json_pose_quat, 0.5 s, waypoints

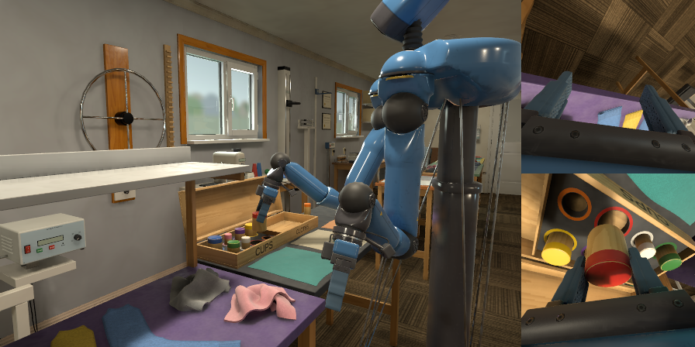R 545 -14 124, 34 12 -93, -36 93 -1, 55. L 252 539 94, 20 37 -91, -4 93 37, 94. Base. Camera 236 1239 441, 23 -97 -12, -97 -23 -1
{"right": {"position": [0.545, -0.014, 0.124], "rotation": [0.179, -0.179, 0.967, 0.030], "gripper": 0.055}, "left": {"position": [0.252, 0.539, 0.094], "rotation": [0.101, 0.001, 0.976, 0.191], "gripper": 0.094}, "base": [0.000, 0.000, 0.000]}

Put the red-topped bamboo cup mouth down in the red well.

{"right": {"position": [0.550, 0.002, 0.092], "rotation": [0.171, -0.192, 0.966, 0.037], "gripper": 0.048}}
